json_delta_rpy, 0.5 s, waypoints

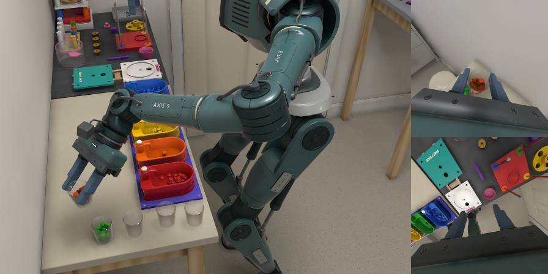R 354 -378 209, 0 0 -100, -30 -95 0, 60. L 568 366 136, 63 36 -68, 50 -87 0, 44. Base. Camera 456 1056 801, -18 -76 -63, -97 23 0

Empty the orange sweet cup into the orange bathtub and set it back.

{"right": {"position": {"x": -0.2, "y": 0.1, "z": -0.2}}, "left": {"position": {"x": -94.2, "y": -82.5, "z": 6.2}, "rotation": {"roll": -7.1, "pitch": 11.9, "yaw": -0.7}, "grip": 0.37}, "base": {"forward": 0.1, "left": 0.0, "turn_left": 0.0}}
